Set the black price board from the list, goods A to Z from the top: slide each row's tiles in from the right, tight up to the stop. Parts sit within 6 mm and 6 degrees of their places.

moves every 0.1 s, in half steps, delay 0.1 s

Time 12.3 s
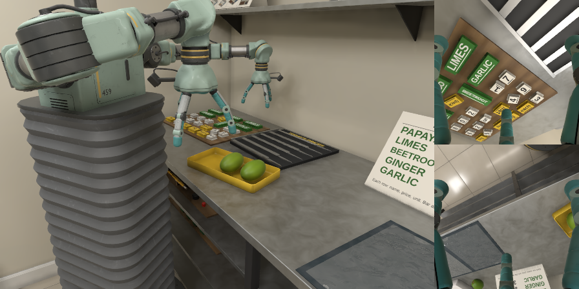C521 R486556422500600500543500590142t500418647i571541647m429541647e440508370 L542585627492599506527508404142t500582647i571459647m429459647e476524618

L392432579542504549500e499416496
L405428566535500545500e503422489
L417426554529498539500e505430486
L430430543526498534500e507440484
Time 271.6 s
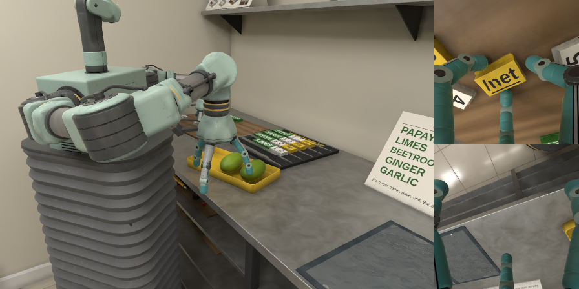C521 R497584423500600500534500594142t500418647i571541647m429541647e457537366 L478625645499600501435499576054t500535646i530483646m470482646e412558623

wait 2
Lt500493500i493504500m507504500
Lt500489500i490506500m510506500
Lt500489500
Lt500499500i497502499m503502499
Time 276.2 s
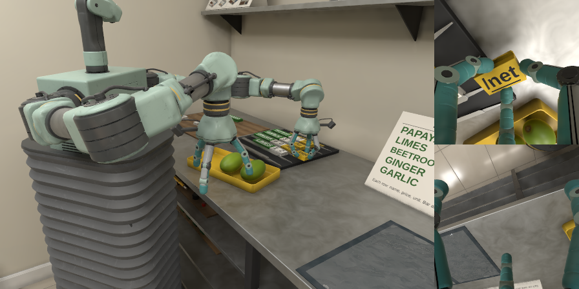C521 R497585423500600500534500594142t500418647i571541647m429541647e457537366 L579618526500600500552500415038t500526645i524487646m476486646e517559563

L490524510
L486512515t500495498i490503496
L477504529
L471498542
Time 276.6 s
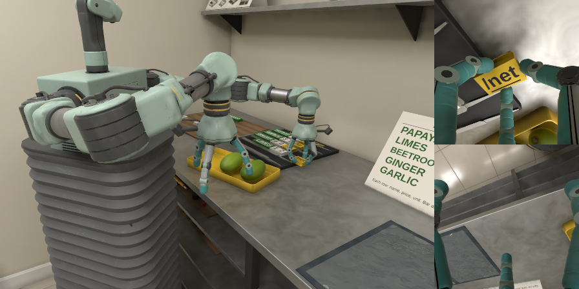C521 R497585423500600500534500594142t500418647i571541647m429541647e457537366 L577622529500600499552499414038t500526645i524487646m476486646e515561566

L467498547
L474498538
hold
hold
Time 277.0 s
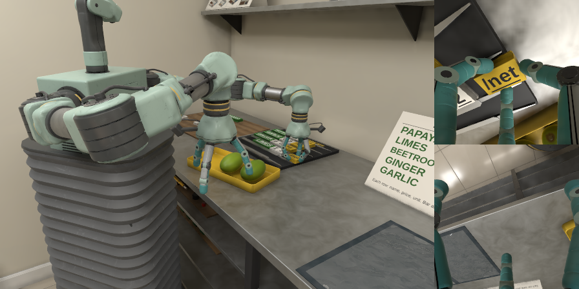C521 R497584423500600500534500594142t500418647i571541647m429541647e457537366 L573622536500600499552499415038t500526645i524487646m476487646e512561574

L496498498
hold
hold
L496496498503500501500t500498499i495502498m505502498
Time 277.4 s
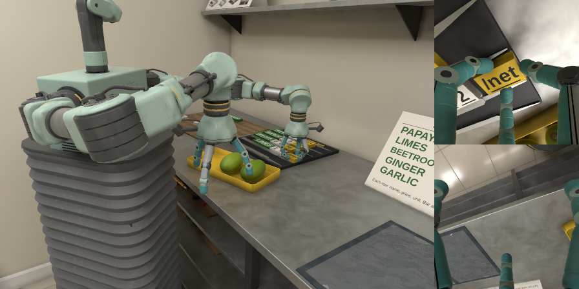C521 R497585423500600500534500594142t500418647i571541647m429541647e457537366 L573622536500600499552499414038t500526645i524487646m477486646e512561574

L496496498506500503500t500501500i499500500m500501500
L498494497516502507500t500501500i501499500m499499500
L500490496524502514500t500502500i502498500m497498500
L500488496532500519500t500503500i503498500m496497500
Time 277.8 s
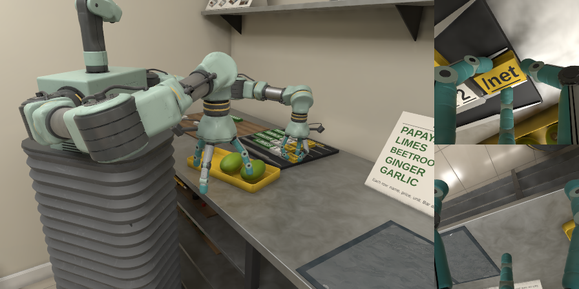C521 R497584423500600500534500594142t500418647i571541647m429541647e457537366 L573622536496600507551508414042t500528645i526486646m475486646e514559569

L497486502535500521500t500503500i503498500
L483486523531500517500t500503500m496498500
L470488547523500512500t500503501i502499500
L457492566t500503501
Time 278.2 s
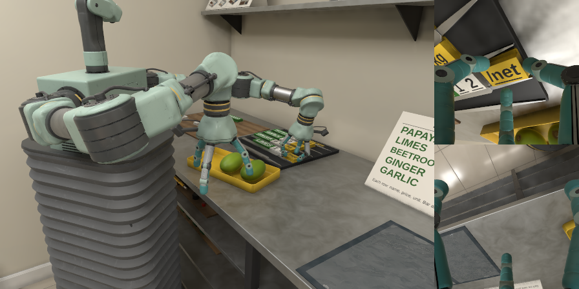C521 R497585422500600500534500594142t500418647i571541647m429541647e457537366 L571620540485596525549529418050t500532645i529484646m471483646e518555561

L452496574i501499501
L451496575
L454496568t500501500e468504569
L466496549e479508544
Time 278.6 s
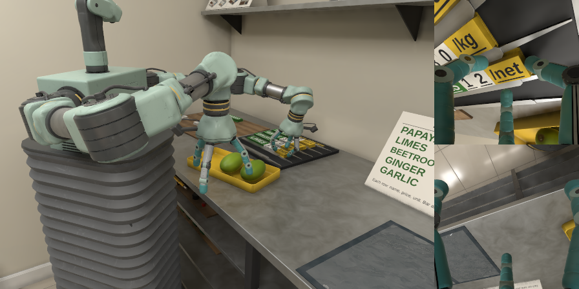C521 R497584423500600500534500594142t500418647i571541647m429541647e457537366 L563620553484595526549531418053t500534646i530483647m470483646e512554575

L479498528
L490496510
Lt500497500
L496494498t500495500
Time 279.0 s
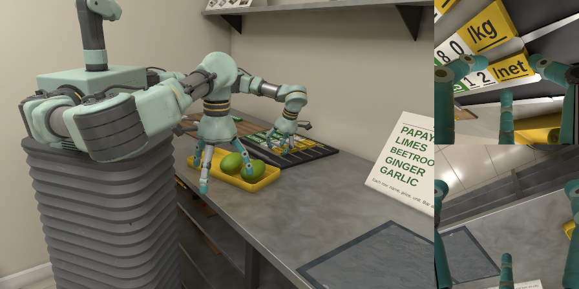C521 R497585422500600500534500594142t500418647i571541647m429541647e457537366 L561620556484595526549530418056t500539647i530483647m470483646e510555579

L501488495500498500500t500494499
L499472503488492491500t500493499
L495456524475480480500t500493499
L485440566469452470500t500494499
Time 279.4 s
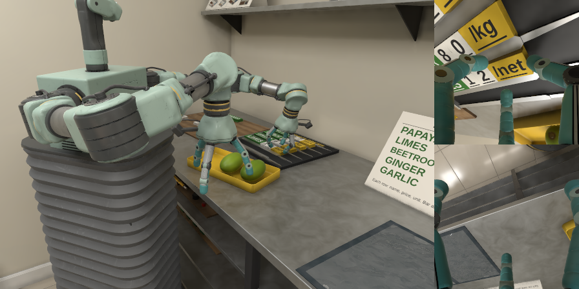C521 R497585423500600500534500594142t500418647i571541647m429541647e457537366 L561616557488597520554523419052t500533646i530483647m470483646e507554583

L480436606470424469500t500500499
L476440636479406475500t500503500
L477448645485406486500
L479462625492422493500t500502501
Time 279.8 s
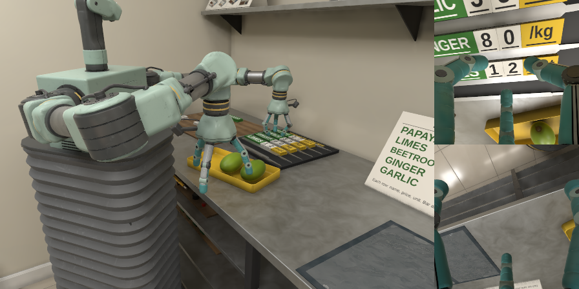C521 R497584423500600500534500594142t500418647i571541647m429541647e457537366 L558607577499600502588502453053t500534646i530483647m470483646e492553601

L484472597496442498500
L490484554500468500500
hold
hold
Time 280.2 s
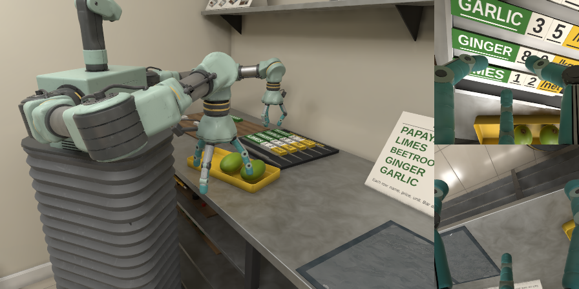C521 R497585423500600500534500594142t500418647i571541647m429541647e456537366 L556603590499600500598501478053t500535647i530483647m470483646e487552605

hold
hold
B496504500
B488510501
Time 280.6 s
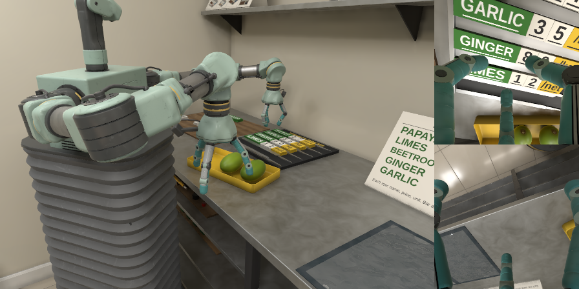C521 R497585423500600500534500594142t500418647i571541647m429541647e456537366 L556603590499600500597501478053t500535647i530483647m470483646e487552605

B479519501
L491498508 B470526502
B463533502
B456539503
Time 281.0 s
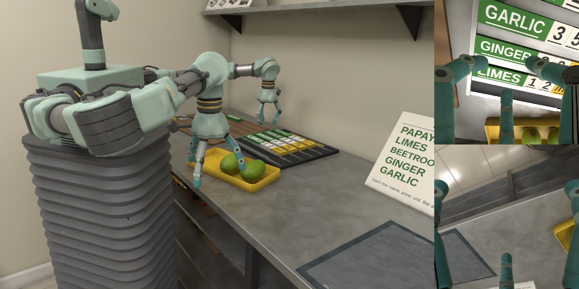C521 R492585433500600500533500594142t500418647i571541647m429541647e452537374 L550603600499600501598501478053t500535647i530483647m470483646e482552614

B451543503
B447546503
B445548504
B445549504
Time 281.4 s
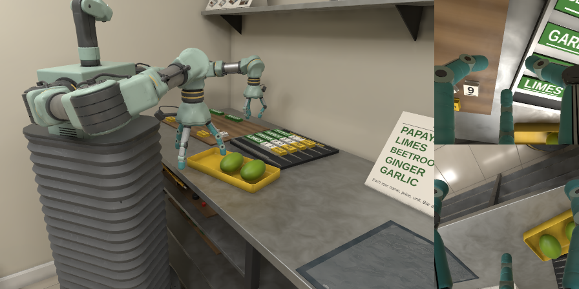C521 R478584460500600500533500595142t500418647i571541647m429541647e438537403 L534604629499600500598501479053t500535647i530483647m470483646e465552643

B446547504
B449545503
B453541503
B459536502
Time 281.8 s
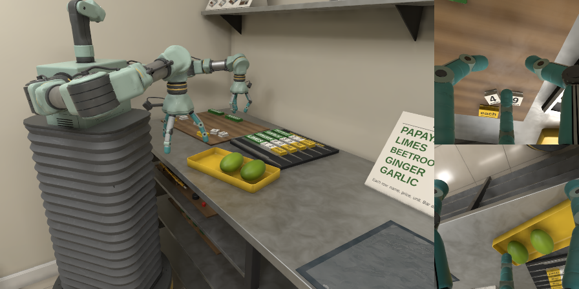C521 R464584485500600500532500595142t500418647i571541647m429541647e425537427 L520604654499600500598501480053t500535647i530483647m470483646e451552667

B466529502
B474523502
B483515502
B492507501
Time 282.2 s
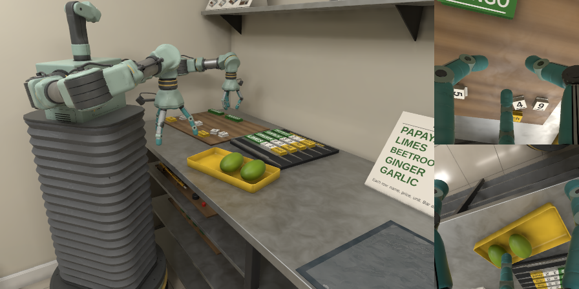C521 R457584498500600500531500595142t500418647i571541647m429541647e418537440 L511604667499600500598501480053t500535647i530483647m470483646e443552680

hold
hold
hold
hold
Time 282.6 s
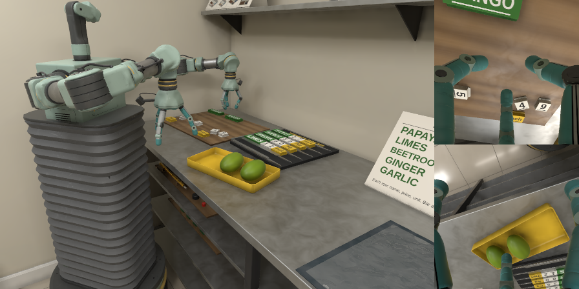C521 R458585498500600500531500595142t500418647i571541647m429541647e418537440 L512604667499600500598501480053t500535647i530483647m470483646e442552680

hold
hold
hold
hold
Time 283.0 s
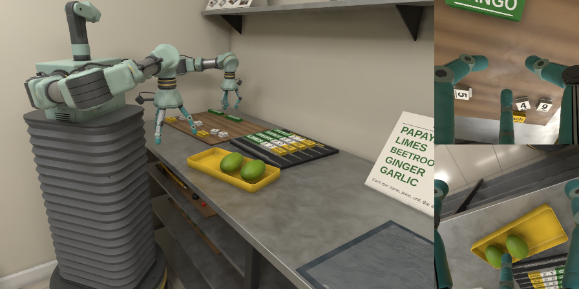C521 R457584499500600500531500595142t500418647i571541647m429541647e418537441 L511604668499600500598501480053t500535647i530483647m470483646e442552681

L487500530500492500500t500503500i503498500m497498501
R497498499 L472504567500482500500t500504500i504498500m496498501
L457510614500468500500t500504500m497498500
R495496503 L448512637501460497500
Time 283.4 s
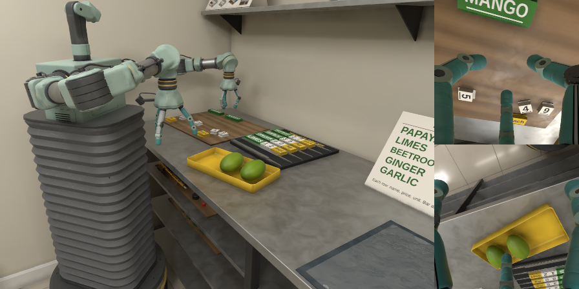C521 R457585498500600500531500595142t500418647i571541647m429541647e418537441 L508605677499600500599501489060t500538647i533481647m467481647e438552683

L444516653501450497500
L444518655502442499500
L444522650500428500500
L449526638500416500500
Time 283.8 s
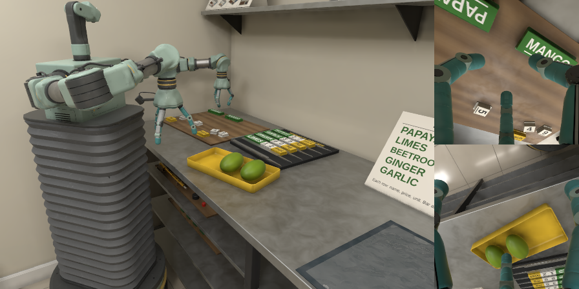C521 R457584499500600500531500595142t500418647i571541647m429541647e418537441 L499609704499600500597501523062t500539647i534481647m467481646e430552688

L461522600502420499500
L477516558502434499500
L488506520502460499500
hold
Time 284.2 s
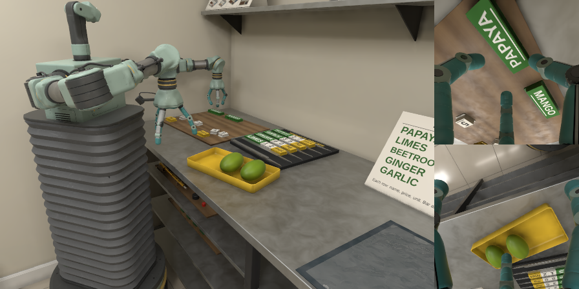C521 R457584499500600500531500595142t500418647i571541647m429541647e418537441 L494612718500600499579500561062t500539647i534481647m467481646e430553688

hold
hold
L497498499
hold
hold
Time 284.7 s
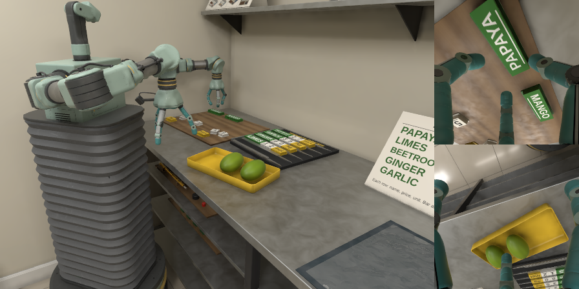C521 R457584499500600500531500595142t500418647i571541647m429541647e418537441 L494613718500600500578500563062t500539647i534481647m467481646e429553688

L496518500
L492540502
L490556503
L492554502502500499500
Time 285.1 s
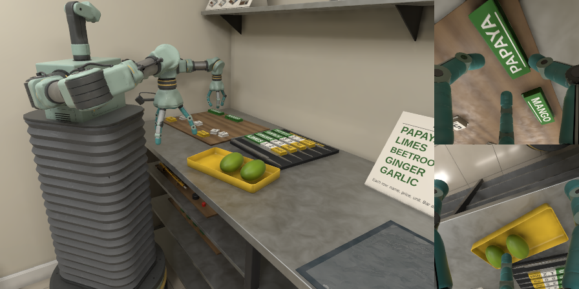C521 R457584499500600500531500595142t500418647i571541647m429541647e418537441 L493617719500600500578500563062t500539647i534481647m467481646e429554688

L493542499
L496528497
L496512497
hold
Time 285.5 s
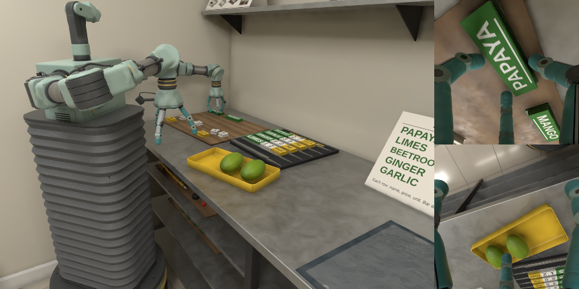C521 R457584499500600500531500595142t500418647i571541647m429541647e418537441 L493625719500600500578500563062t500539647i534481647m467481646e429555688

hold
hold
Lt500491500i492504500m507504500
Lt500498500i497501500m502501500
Lt500495499i492504498m507504499
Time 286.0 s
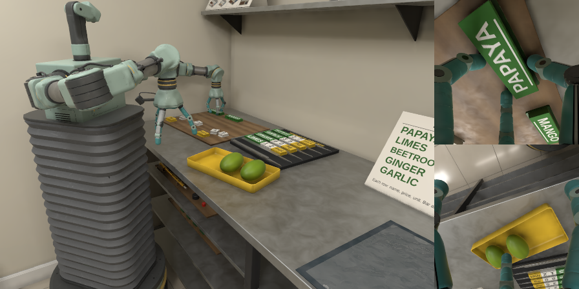C521 R457584499500600500531500595142t500418647i571541647m429541647e418537441 L493625719500600501578500563055t500535647i531482647m469482647e429556688

Lt500499500i500501500m504503500
Lt500499500
Lm503503500
Li501500500m504503500
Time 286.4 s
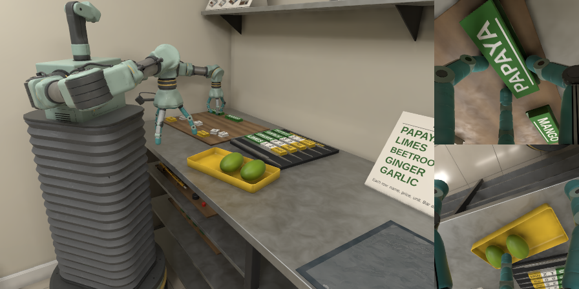C521 R457584499500600500531500595142t500418647i571541647m429541647e418537441 L493625719500600501578500563052t500535647i529483647m473483647e429556688

Lt500495498i494503498m504503498
Lt500491498i489506497m508506497
Lt500488496i487508495m511508495
L496488497t500488497i491508497m509508496
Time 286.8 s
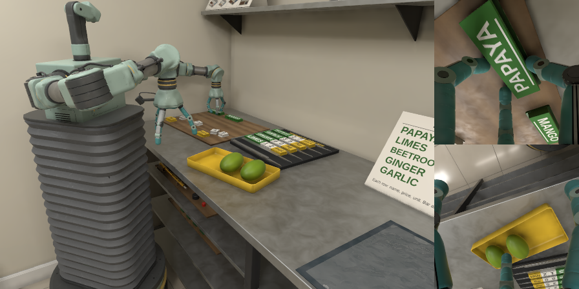C521 R457584499500600500531500595142t500418647i571541647m429541647e418537441 L493625719500600500578500563044t500534646i523483646m477484646e429556688

L496474497t500487496i495509497m507509496
L503458485500508500500t500489497i494507497m506507497
L512448464500524500500i493507497m505506498
L524448435500550500500
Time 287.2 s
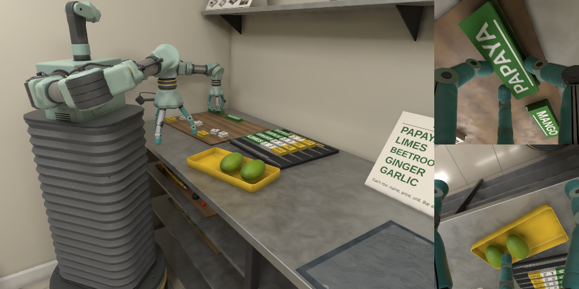C521 R457584499500600500531500595142t500418647i571541647m429541647e418537441 L494620717500600500581500559038t500533646i520485644m481486644e429554689

L532456412500578500500
L541464394500600500500
L547470380498610501500
L551472371500612500500
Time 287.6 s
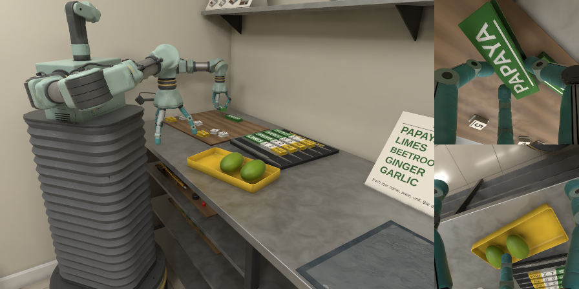C521 R457584499500600500531500595142t500418647i571541647m429541647e418537441 L501613700500600500600500509038t500533646i520485644m481486644e430553688

L553472362500610500500
L556474359500608500500e563496461
L555476357498604501500
L557478356500600500500
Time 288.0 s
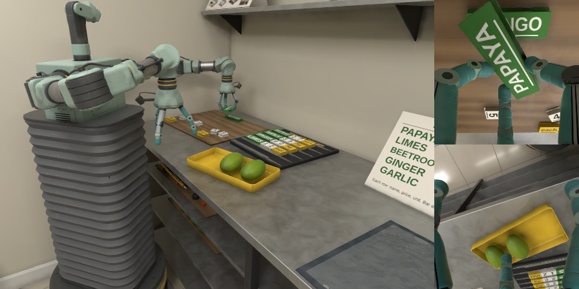C521 R457584499500600500531500595142t500418647i571541647m429541647e418537441 L511609676500600500584500446038t500533646i519485644m481486644e440553682

L555478357500598500500i495507498
L558478358500594500500
L555480357498592501500
L557480356500590500500
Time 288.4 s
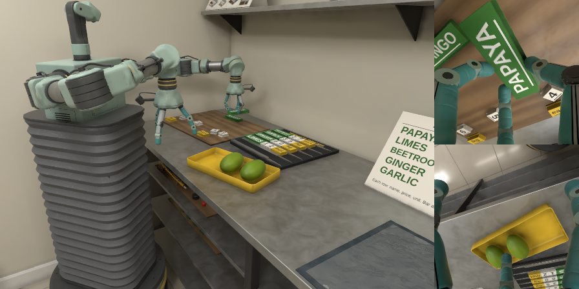C521 R457585499500600500531500595142t500418647i571541647m429541647e418537441 L520607654500600500546500411038t500533646i520485645m481486644e450552674

L557482356499590498500
L551482371499580498500i495508497
L541486394499564498500
L526490429500544500500
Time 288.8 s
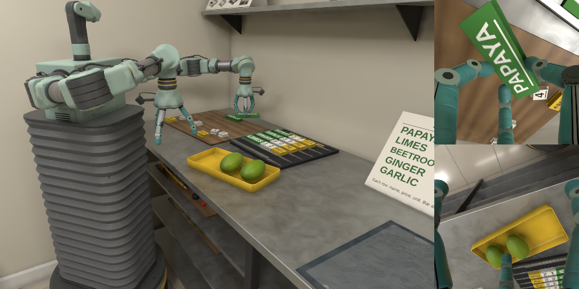C521 R457585498500600500531500595142t500418647i571541647m429541647e418537441 L531604628500600500492500400038t500533646i520486645m481486644e465549655

L511492462
hold
L496496497499500498500
hold
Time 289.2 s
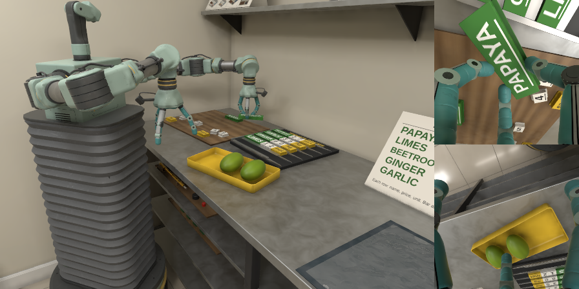C521 R457584499500600500531500595142t500418647i571541647m429541647e418536441 L533603623500600500481500402038t500533646i520486645m481486644e467548651

hold
hold
B501498501
B506494502
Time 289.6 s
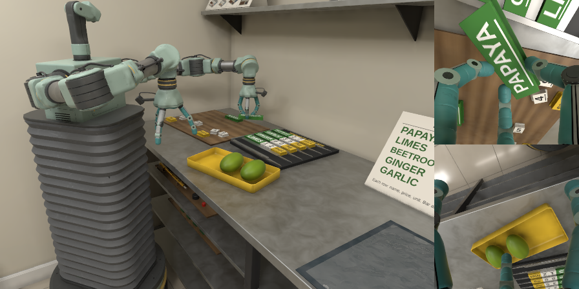C521 R457584499500600500531500595142t500418647i571541647m429541647e418537441 L533604623500600500482500402038t500533646i520486645m481486644e467548651

B514486503
B522478505
B528470507
Li495509497m504506499 B535464509
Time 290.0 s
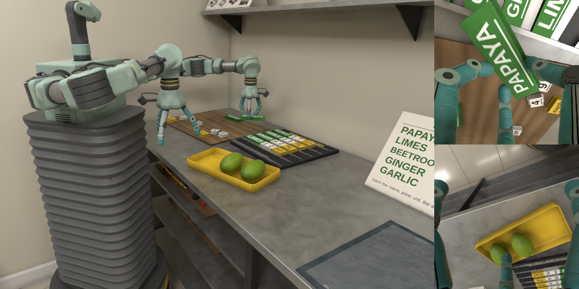C521 R463584491500600500530500595142t500418647i571541647m429541647e424537432 L537604616500600499483499401038t500533646i520486645m481486644e471548643

B541459510
B545454511
B548451512
B551448513
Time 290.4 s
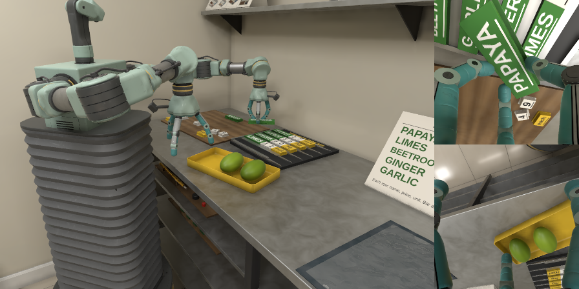C521 R476585471500600500527500596142t500418647i571541647m429541647e439537412 L546604599500600500486500401038t500533646i520486645m482486645e479548624

B553447513
L497496499 B553446513
B552447513
B549449512
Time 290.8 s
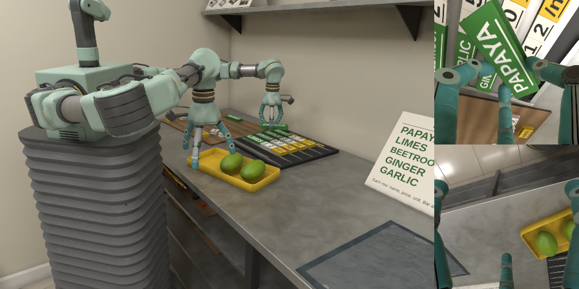C521 R492585449500600500524500597142t500418647i571541647m429541647e458537388 L558604579500600500490500401038t500533646i520486645m482486645e490548602

Lm503507498 B546453511
B541458510
L494496502500500500500 B536463509
B530469508
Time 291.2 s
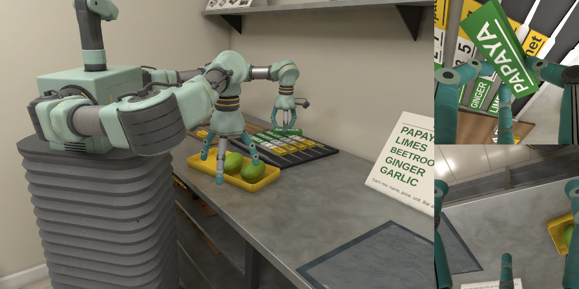C521 R506585431500600500521500598142t500418647i571541647m429541647e474536370 L568603563500600500493500400038t500533646i520486645m481486645e499548585

B524476506
B516484504
B508492502
hold
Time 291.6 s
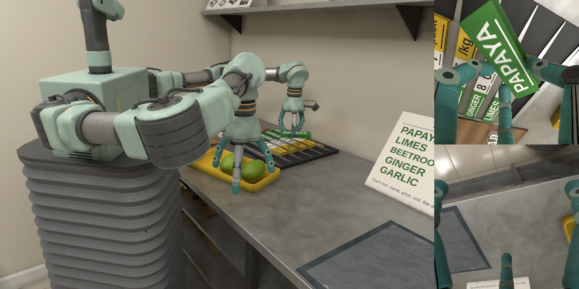C521 R512585423500600501519500598142t500418647i571541647m429541647e481536362 L573603556500600500494500400038t500533646i520486645m481486645e503548578

hold
hold
hold
hold
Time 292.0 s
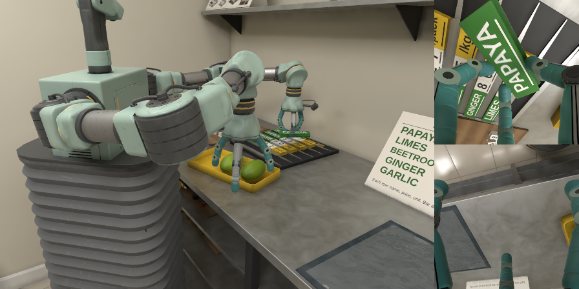C521 R512584425500600500519500598142t500418647i571541647m429541647e481536362 L572603558500600500494500400038t500533646i520486645m481486645e504548578

hold
hold
hold
L494498472500510500500
